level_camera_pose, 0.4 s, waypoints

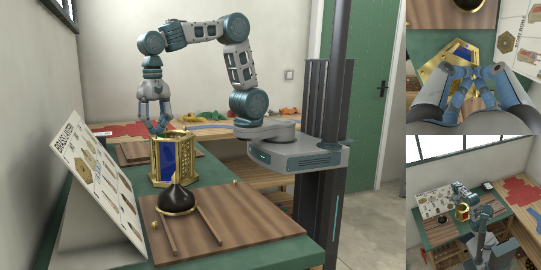R -153 198 900, 1 100 0, -89 1 45, 9, tips 0 -14 156, 14 0 156, 0 14 157, -14 0 156. Base. Camera 394, 0 24 97, 100 1 0
R462549475501600500411501545009t500500500i500500500m500500500r500500500 B500500500

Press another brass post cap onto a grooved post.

R462550475500600500411499545000t500511494i479500487m500479488r522499486
